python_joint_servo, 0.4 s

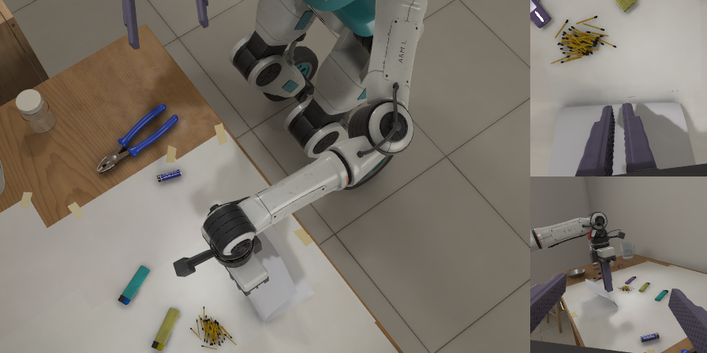R joints 40 48 -63 131 26 -16 -132, 422 46 237, 45 89 -7, 85 -45 -29, 128. L joints 62 45 -46 56 -119 97 2, 559 460 53, 0 1 -100, 1 -100 -1, 12. Torso joints 302. Camera 694 789 1280, -22 -35 -91, -82 58 -3
right.servo_j([0.693, 0.843, -1.091, 2.287, 0.459, -0.286, -2.312])
right.gripper.move(0.128)
left.servo_j([1.088, 0.788, -0.809, 0.983, -2.081, 1.698, 0.038])
left.gripper.move(0.012)
torso.move(0.302)

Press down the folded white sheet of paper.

left.servo_j([1.076, 0.775, -0.787, 0.972, -2.101, 1.696, -0.071])
